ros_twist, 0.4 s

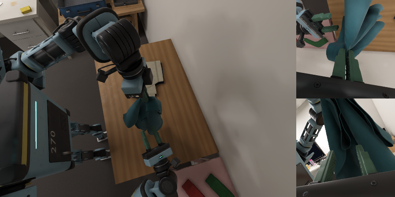R 483 -122 1180, -11 98 17, 93 16 -34, 40. L 497 -28 1332, 17 -30 -94, 38 90 -22, 4. Base. Camera 460 -191 1763, 10 33 -94, 96 -28 0

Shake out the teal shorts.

right_twist: {linear: {x: 0.000, y: 0.000, z: 0.000}, angular: {x: 0.00, y: 0.00, z: 0.00}}
right_gripper: {position: 0.040}
left_twist: {linear: {x: 0.000, y: 0.000, z: 0.000}, angular: {x: 0.00, y: 0.00, z: 0.00}}
left_gripper: {position: 0.000}
cmd_vel: {linear: {x: 0.000, y: 0.000}, angular: {z: 0.000}}
